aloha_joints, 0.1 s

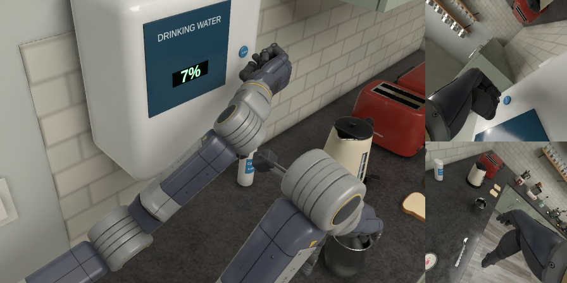R joints -32 109 29 53 -52 -113 -10, 574 -92 420, 0 0 -100, 100 0 0, 96, tips 15 -12 123, 21 106 124, 4 106 125, -13 107 122, -28 104 102. L joints -3 103 -29 36 -29 -59 -49, 757 239 562, 43 90 13, -90 43 -3, 0, tips 21 -44 80, 17 -49 125, 6 -44 75, -10 -40 66, -22 -38 60. Torso joints 576. Camera 142 -248 932, 57 56 -60, 72 -69 4
[-0.061, 1.791, -0.498, 0.626, -0.508, -1.022, -0.860, 0.00, 0.021, -0.044, 0.080, 0.017, -0.049, 0.125, 0.006, -0.044, 0.075, -0.010, -0.040, 0.066, -0.022, -0.038, 0.060, -0.558, 1.903, 0.513, 0.930, -0.914, -1.965, -0.170, 1.00, 0.015, -0.012, 0.123, 0.021, 0.106, 0.124, 0.004, 0.106, 0.125, -0.013, 0.107, 0.122, -0.028, 0.104, 0.102, 0.576]

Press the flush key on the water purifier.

[-0.138, 1.781, -0.548, 0.591, -0.569, -1.031, -0.782, 0.00, 0.021, -0.044, 0.080, 0.017, -0.048, 0.124, 0.006, -0.044, 0.075, -0.010, -0.040, 0.067, -0.022, -0.038, 0.060, -0.557, 1.903, 0.513, 0.931, -0.914, -1.965, -0.170, 1.00, 0.015, -0.012, 0.123, 0.021, 0.106, 0.124, 0.004, 0.106, 0.125, -0.013, 0.107, 0.122, -0.028, 0.104, 0.102, 0.576]
